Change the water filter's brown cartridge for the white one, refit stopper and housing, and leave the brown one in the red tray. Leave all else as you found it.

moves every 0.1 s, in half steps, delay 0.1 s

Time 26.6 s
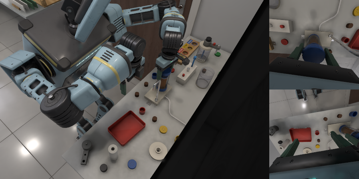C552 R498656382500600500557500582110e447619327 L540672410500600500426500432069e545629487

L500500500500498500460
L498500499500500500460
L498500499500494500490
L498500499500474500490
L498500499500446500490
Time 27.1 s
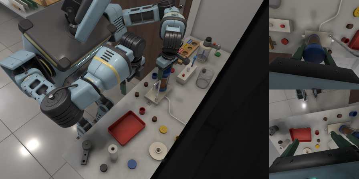C552 R498656382500600500557500582110e447619327 L540672410500600500429500429057e545628487

L498500499502416501500e498492499
L498500499502394501500
L498500499502386501500e497488501
L498500499502384501500
L498500499502382501500e496486498
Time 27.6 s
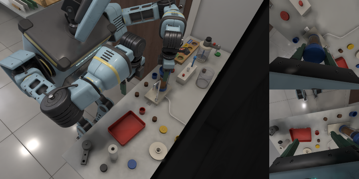C552 R498656382500600500557500582110e447619327 L540672410501600500509500400057e544625487

L498500499501382503500
L498500499501384503500e496488498
L498500499501384503500
L498500499501386503500e496486500
L498500499501386503500
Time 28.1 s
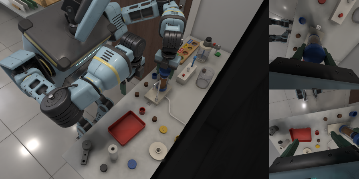C552 R498656382500600500557500582110e447619327 L540672411501600500593499463057e543621488

L498500499501384503500e495484497
L498500499501384503500
L499500497500384504500e496490498
L499500497500384504500
L499500497500384504500
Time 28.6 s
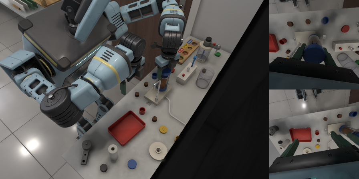C552 R498656382500600500557500582110e447619327 L540672411501600500576499565057e541617488

L499500497498384504500e493484501
L499500497499384502500
L499500497499386502500e493484501
L499500497499384502500
L499500497499390502500
